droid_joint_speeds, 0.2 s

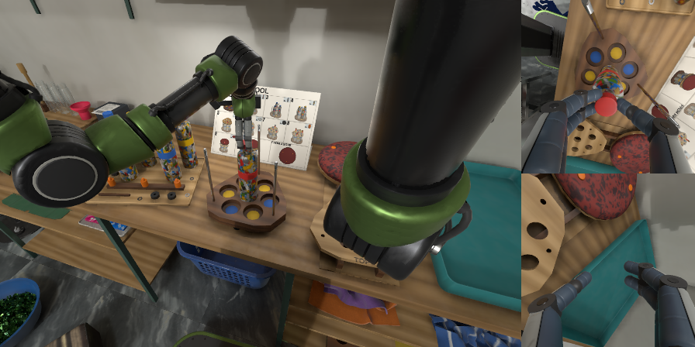R joints 30 9 94 0 -107 -1, 530 -483 217, 52 -30 -80, 69 -40 60, 45, tips 0 -32 146, 12 30 147, -12 30 147. L joints -33 9 101 -26 -81 -137, 505 -4 245, -2 -1 -100, 98 20 -2, 20, tips 0 18 144, 12 -17 145, -12 -20 146. Torso joints 816. Base. Camera -35 -180 604, 74 18 -64, 24 -97 0

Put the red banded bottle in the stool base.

[0.00, 0.00, 0.00, 0.00, 0.00, 0.00, 0.64, 0.000, 0.000, 0.000, 0.000, 0.000, 0.000, 0.000, 0.000, 0.000, 0.00, 0.00, -0.02, 0.00, 0.01, 0.01, 0.96, 0.000, 0.000, 0.000, 0.000, 0.000, 0.000, 0.000, 0.000, 0.000, 0.000, 0.000, 0.000, 0.00]
